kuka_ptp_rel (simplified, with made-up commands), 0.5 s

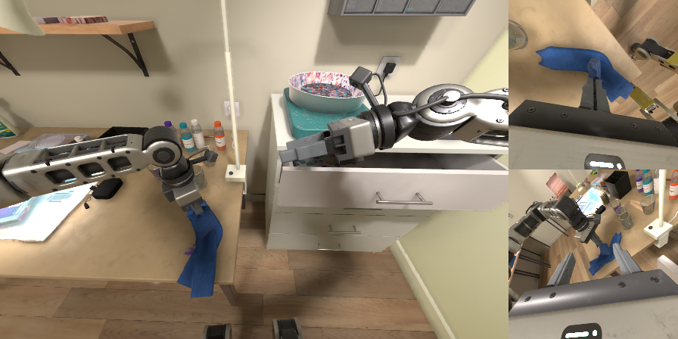R joints 126 70 -127 129 -31 26 146, 374 -91 1076, 20 89 -42, 85 -37 -38, 70. L joints 76 43 -86 113 80 -84 5, 392 132 876, 0 -8 -100, -90 -44 4, 2. Torso joints 397. Base. Camera 122 -5 1274, 72 -5 -69, -7 -100 0

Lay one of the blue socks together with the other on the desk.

R: PTP_REL {A1 -14.15, A2 -0.08, A3 4.32, A4 0.52, A5 26.65, A6 -7.56, A7 16.16}
L: PTP_REL {A1 -5.95, A2 0.81, A3 -0.72, A4 -12.23, A5 -7.78, A6 11.39, A7 -7.05}
L: GRIP(0.0)
